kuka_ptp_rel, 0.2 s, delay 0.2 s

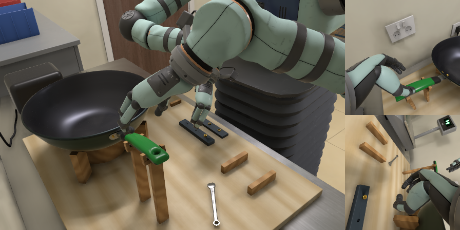R joints 67 28 -80 121 48 -103 86, 400 29 946, 36 -19 -91, 69 71 12, 9, tips 14 24 90, 15 55 91, 6 37 62. L joints 65 45 -35 87 90 -82 70, 603 123 1113, -5 -45 -89, -99 11 0, 46, tips 12 -10 105, 18 -69 105, 3 -69 105. Torso joints 302. Base. Camera 831 484 1397, -52 -65 -56, -75 66 -7

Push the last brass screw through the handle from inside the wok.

R: PTP_REL {A1 -0.53, A2 -1.21, A3 -2.18, A4 0.30, A5 -0.10, A6 -2.10, A7 -1.03}
R: GRIP(9.3)
L: PTP_REL {A1 -0.01, A2 -0.01, A3 0.01, A4 -0.05, A5 0.01, A6 0.02, A7 -0.05}
L: GRIP(46.1)
